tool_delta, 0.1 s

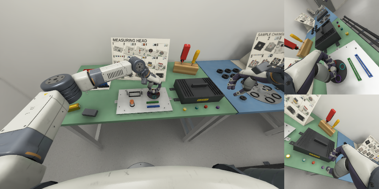R 426 319 303, 0 100 0, 13 0 99, 26, tips 15 26 124, 23 67 125, 6 67 125, -10 40 66, -21 39 60. L 78 454 426, 0 100 0, -98 0 -20, 12, tips 15 -31 124, 24 -58 125, 6 -59 125, -10 -42 58, -22 -41 52. Base. Head -5 49. Camera 509, 0 75 66, 100 0 0

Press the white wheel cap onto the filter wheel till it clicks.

R500501500500500500499t500500500i500500500m500500500r500500500l500500500 L500500510500500500488t502476491i498511496m499512495r500499499l501500499 B500500500
